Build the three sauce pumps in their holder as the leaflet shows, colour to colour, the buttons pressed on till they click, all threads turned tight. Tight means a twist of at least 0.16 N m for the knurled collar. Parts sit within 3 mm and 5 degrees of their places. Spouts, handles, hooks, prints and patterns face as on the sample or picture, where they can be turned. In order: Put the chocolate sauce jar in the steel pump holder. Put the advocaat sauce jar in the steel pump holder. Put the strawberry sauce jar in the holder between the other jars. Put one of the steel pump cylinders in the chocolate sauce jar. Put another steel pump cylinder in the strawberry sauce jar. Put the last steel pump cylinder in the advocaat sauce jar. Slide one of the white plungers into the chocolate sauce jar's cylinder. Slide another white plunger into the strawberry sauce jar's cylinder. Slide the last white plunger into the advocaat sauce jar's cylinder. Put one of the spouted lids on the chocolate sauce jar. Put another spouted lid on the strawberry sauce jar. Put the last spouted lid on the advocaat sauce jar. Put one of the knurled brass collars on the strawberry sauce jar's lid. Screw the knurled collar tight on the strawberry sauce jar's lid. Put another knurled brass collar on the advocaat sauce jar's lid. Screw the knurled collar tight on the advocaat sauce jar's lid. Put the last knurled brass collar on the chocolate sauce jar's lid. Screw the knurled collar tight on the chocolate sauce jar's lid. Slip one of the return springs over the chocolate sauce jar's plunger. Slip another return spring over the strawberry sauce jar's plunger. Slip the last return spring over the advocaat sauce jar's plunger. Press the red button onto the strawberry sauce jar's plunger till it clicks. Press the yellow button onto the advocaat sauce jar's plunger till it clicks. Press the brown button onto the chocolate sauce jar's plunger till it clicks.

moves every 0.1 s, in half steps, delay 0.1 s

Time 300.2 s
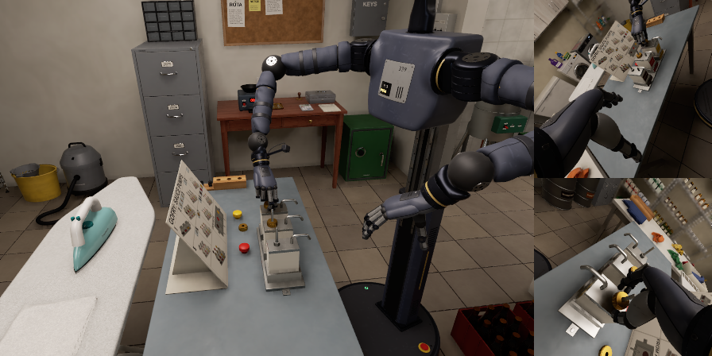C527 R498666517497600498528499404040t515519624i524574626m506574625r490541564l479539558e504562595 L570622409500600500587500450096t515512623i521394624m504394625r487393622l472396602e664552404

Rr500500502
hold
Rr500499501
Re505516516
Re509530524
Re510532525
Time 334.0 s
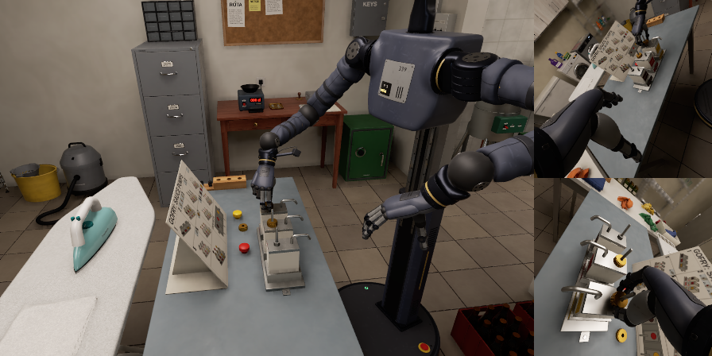C527 R497666517500600500478500402028t515526624i524568626m506568625r490542556l478542551e540615609 L570622409500600500587500450096t515512623i521394624m504394625r487393622l472396602e664552404

R500500500500486500500t500497500i500503500m500503500
R500500500500472500500t500496500i500504500m500504500
R500500500500456500500i499504500r500499502l500498504
R500500500500436500500m500502500r500500505l500499503
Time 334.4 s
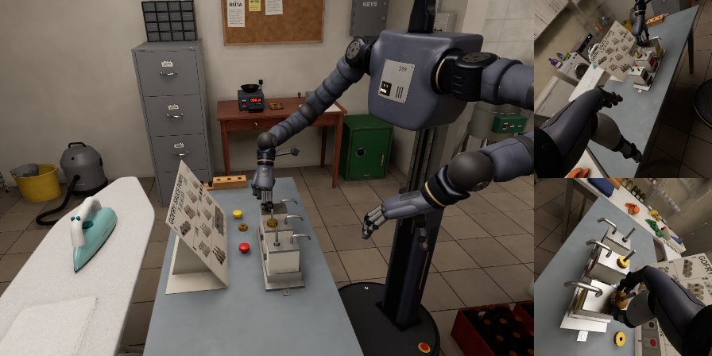C527 R497666517500600500491500400035t515522624i524571626m506571625r490541556l478542551e538613609 L570622409500600500587500450096t515512623i521394624m504394625r487393622l472396602e664552404

R500500500502418499500m500501500r500500505l501498506
R499500498500408500500r500500503l501499504
R499498498500408500500r500501504l501499504
R499498498500422500500l500500502
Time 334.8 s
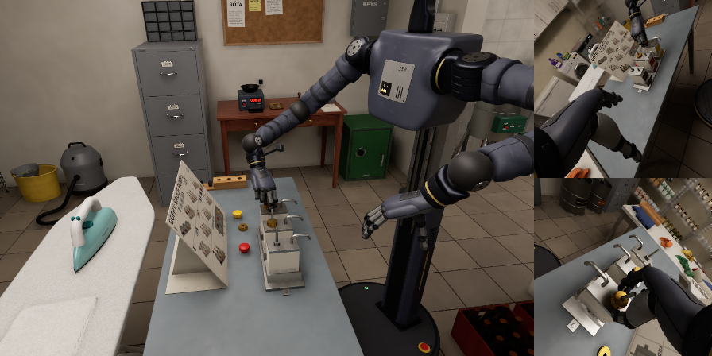C527 R497667517500600501546500411039t515520624i523574626m506574625r490540562l479539557e528608600 L570622409500600500587500450096t515512623i521394624m504394625r487393622l472396602e664552404

R500498500500440500500r500500502l500500502
R500500503500466500500r500500502
Rr500499501
hold
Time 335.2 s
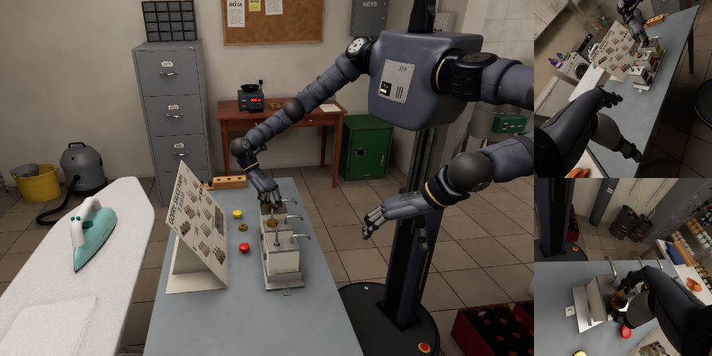C527 R497666517500600500580500440039t515520624i523574626m506574625r490541565l479539560e522604589 L570622408500600500587500450096t515512623i521394624m504394625r487393622l472396602e664552404

Rr500500501
Rt500504500i500495500m500496500
Rt500505500i500494500m500495500
Ri500494500m500495500
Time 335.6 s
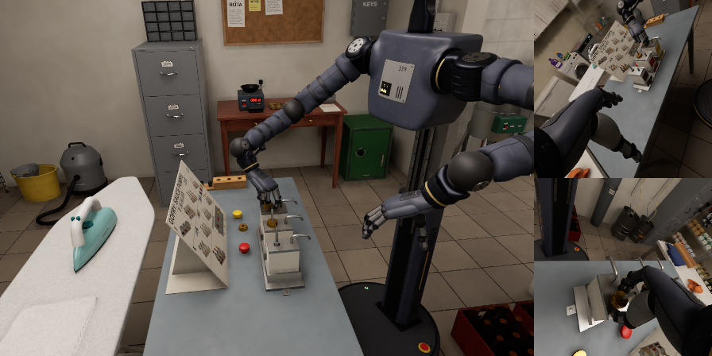C527 R497666517500600500580500440037t515521624i523573626m506573625r490540566l479539560e522604589 L570622409500600500587500450096t515512623i521394624m504394625r487393622l472396602e664552404

Rt500504500i500494500m500495500
R500500500t500499500i500499500m500495500
Rt500504499i500497499m500498499
Rt501513497i499493498m500495498r500500497l500500498
Rt501517495i499491497m500494497l501500497
R500500500500504500500t501516496r500500497
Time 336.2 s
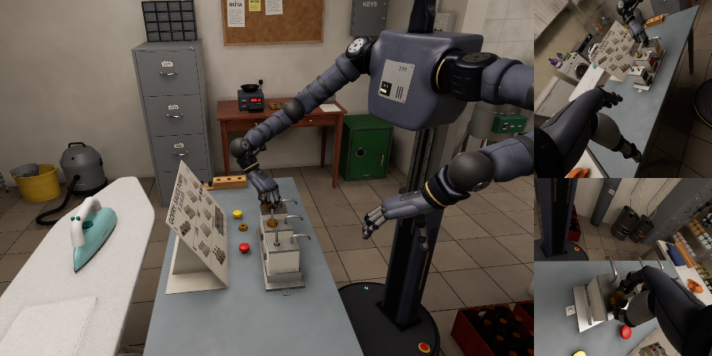C527 R497666517500600500580500440028t515525624i524568626m507567625r490541565l479539559e522604588 L570622409500600500587500450096t515512623i521394624m504394625r487393622l472396602e664552404

R500500500500520500500i499490498m499493498r500500497l501501497
R500500503500540500500m499493498
R500500503500564500500r500500497l500500498
R500500503500584500500t503516496i498490497m500492497r500500497l500500498e542526569
